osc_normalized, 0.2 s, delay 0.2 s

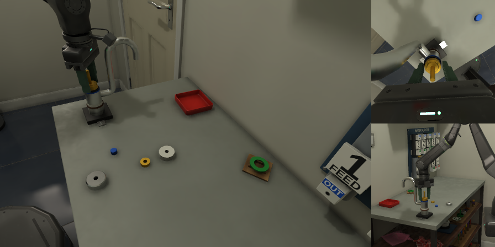R 535 -90 122, 0 0 -100, -77 -63 0, 46. Base. Camera 300 -671 481, 58 48 -66, 68 -73 7

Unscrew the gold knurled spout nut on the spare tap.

[-0.002, 0.001, 0.000, -0.002, -0.004, -0.007, 0.17, 0.000, 0.000, 0.000]
